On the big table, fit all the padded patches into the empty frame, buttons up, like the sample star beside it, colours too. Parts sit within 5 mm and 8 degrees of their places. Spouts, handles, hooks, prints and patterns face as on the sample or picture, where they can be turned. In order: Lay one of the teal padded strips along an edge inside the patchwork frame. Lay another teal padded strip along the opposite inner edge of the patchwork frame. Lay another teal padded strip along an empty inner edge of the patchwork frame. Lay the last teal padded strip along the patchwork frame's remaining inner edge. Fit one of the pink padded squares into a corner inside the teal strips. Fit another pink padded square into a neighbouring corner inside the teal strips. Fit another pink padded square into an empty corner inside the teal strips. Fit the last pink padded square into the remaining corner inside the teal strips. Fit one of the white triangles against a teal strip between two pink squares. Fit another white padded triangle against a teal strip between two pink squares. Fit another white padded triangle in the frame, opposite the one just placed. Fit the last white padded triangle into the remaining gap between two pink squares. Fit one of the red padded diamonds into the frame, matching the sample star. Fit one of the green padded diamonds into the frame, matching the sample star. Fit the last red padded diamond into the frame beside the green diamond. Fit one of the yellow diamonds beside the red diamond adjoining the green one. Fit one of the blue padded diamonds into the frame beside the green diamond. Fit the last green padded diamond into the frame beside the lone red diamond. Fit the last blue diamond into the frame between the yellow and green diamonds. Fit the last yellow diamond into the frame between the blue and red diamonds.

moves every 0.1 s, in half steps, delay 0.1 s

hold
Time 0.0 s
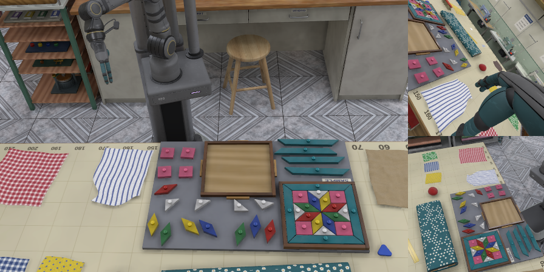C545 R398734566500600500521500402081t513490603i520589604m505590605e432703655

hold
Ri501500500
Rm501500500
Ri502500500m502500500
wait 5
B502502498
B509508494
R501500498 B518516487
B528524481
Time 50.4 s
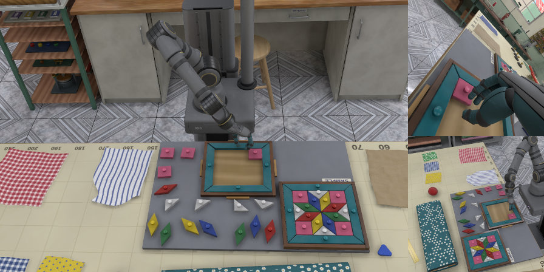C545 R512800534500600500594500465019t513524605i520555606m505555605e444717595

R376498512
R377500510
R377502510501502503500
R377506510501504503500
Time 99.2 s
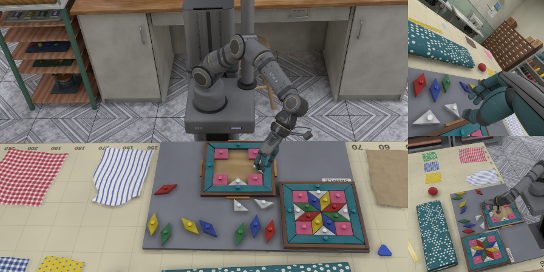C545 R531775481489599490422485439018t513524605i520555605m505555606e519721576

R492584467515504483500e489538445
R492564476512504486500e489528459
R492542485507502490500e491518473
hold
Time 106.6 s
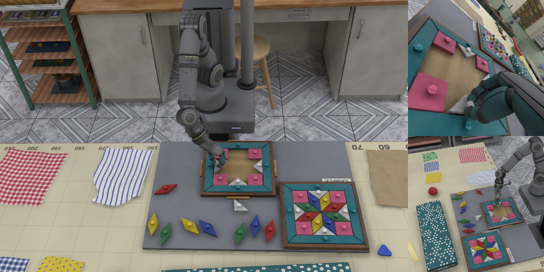C545 R490807518500600500582500443008t513529604i520550605m505549605e475706587

hold
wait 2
Rt500503500m500499500
R500502500t500501500i500499500
Rt500499500i500501500m500501500
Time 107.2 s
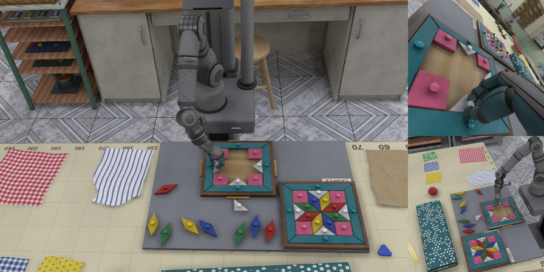C545 R490808518499600500582500442008t513529605i520550605m505549605e475706586

R498500499i500502500m500502500
R498498499t500498500i500502500m500503500
R498494499t500497500i500503500m500503500
R500480500t500496500i500503500m500503500
R502468496i500502500m500503500
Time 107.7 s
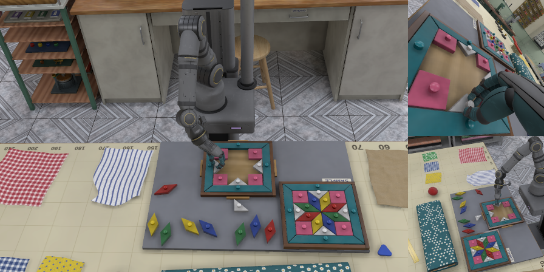C545 R490808518499600500582500442012t513527605i520553605m505552606e475706586

R506464483
R514470462500502500500
R526476428501506498500
R541478400501508498500
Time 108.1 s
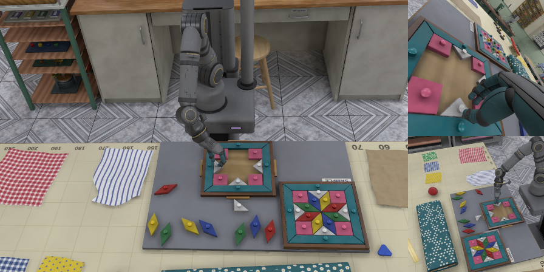C545 R491803516499600500582500442018t513524605i520554605m505555606e476705588

R549482379498508499500
R552488372498508499500
R551496369498508499500
R550504371498508499500
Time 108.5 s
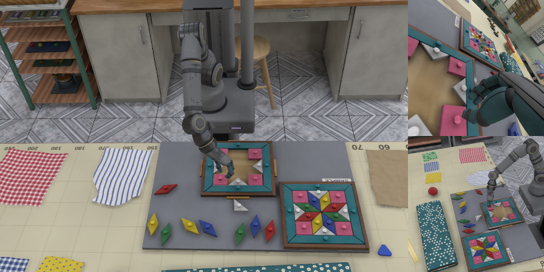C545 R498800498500600500579500439018t513524605i520554605m505555606e474710577

R547510383497508501500
R541514400
R527524431497506501500
R516532459
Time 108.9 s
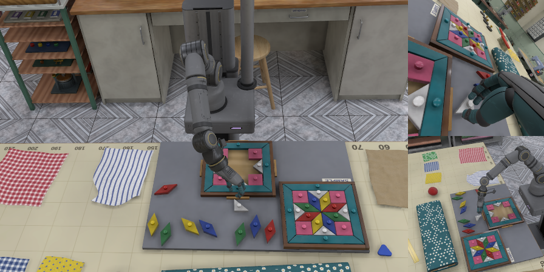C545 R506801478500600500576500435018t513524605i520554605m505555606e476719562

R507526481
hold
hold
hold
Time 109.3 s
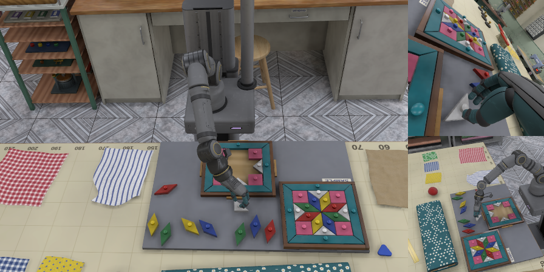C545 R508805473500600500575500434018t513524605i520554605m505555606e478724557

hold
R497508501
R497514501501500498500
R497522501
R498522499
